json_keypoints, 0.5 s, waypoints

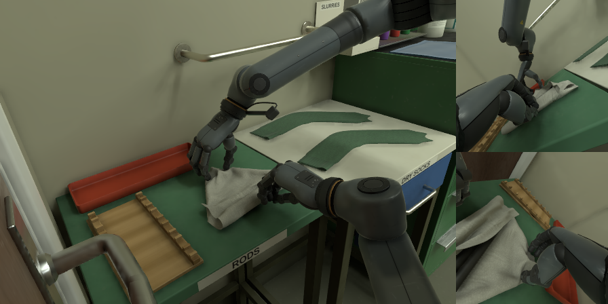R 631 72 27, 12 -2 -99, 16 99 0, 42, tips 17 18 124, 26 76 124, 6 76 125, -15 76 121. L 454 66 31, 61 0 -80, -80 1 -61, 0, tips 16 -42 122, 24 -53 125, 6 -52 124, -13 -51 121. Camera 125 480 425, 66 -58 -48, -69 -72 -7
{"right": {"points": [616.4, 74.9, 145.8, 626.3, 41.8, 26.8, 636.1, 102.9, 26.7], "thumb": [16.8, 17.7, 123.7], "index": [26.2, 76.1, 124.4], "middle": [5.6, 76.3, 124.6], "ring": [-15.2, 76.1, 120.8]}, "left": {"points": [381.0, 65.8, 126.1, 445.7, 66.3, 24.6, 461.6, 66.1, 36.7], "thumb": [16.2, -42.2, 122.5], "index": [24.0, -52.8, 124.7], "middle": [5.6, -51.5, 124.2], "ring": [-13.0, -51.4, 120.8]}}

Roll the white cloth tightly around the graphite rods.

{"right": {"points": [616.9, 75.1, 142.9, 626.4, 42.1, 23.8, 636.1, 103.2, 23.7], "thumb": [16.7, 17.9, 123.7], "index": [26.3, 75.9, 124.4], "middle": [5.6, 76.2, 124.7], "ring": [-15.3, 76.4, 120.8]}, "left": {"points": [387.2, 67.2, 114.5, 451.9, 67.5, 12.9, 467.8, 67.4, 25.0], "thumb": [17.0, -45.5, 121.3], "index": [24.0, -50.1, 123.8], "middle": [5.6, -50.7, 123.8], "ring": [-13.5, -52.0, 120.8]}}
